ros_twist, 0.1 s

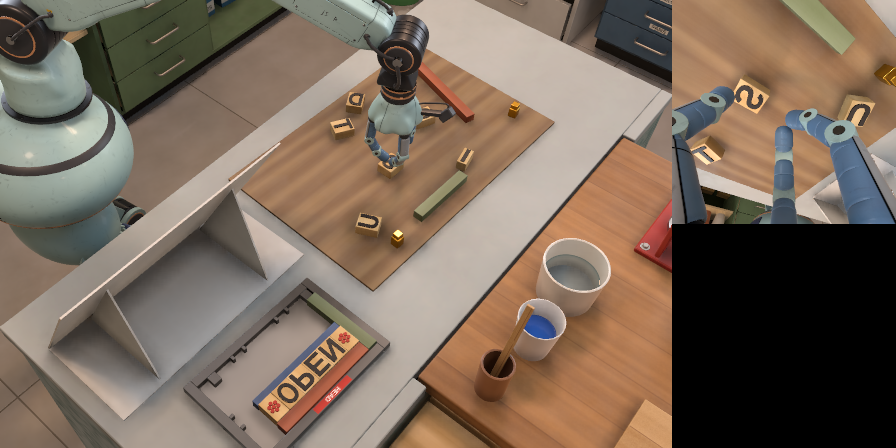R 255 -599 93, -3 0 -100, -100 0 3, 37, tips 0 -58 147, 9 5 147, -9 5 146. Base. Camera -575 -1094 1116, 49 37 -79, 61 -79 1

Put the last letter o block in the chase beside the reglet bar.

twist: {linear: {x: 0.249, y: 0.085, z: 0.005}, angular: {x: 0.03, y: 0.07, z: -0.81}}
gripper: {position: 0.036}
thumb: {thumb_x: 0.000, thumb_y: 0.000, thumb_z: 0.000}
index: {index_x: 0.000, index_y: 0.000, index_z: 0.000}
middle: {middle_x: 0.000, middle_y: 0.000, middle_z: 0.000}
cmd_vel: {linear: {x: 0.000, y: 0.000}, angular: {z: 0.00}}
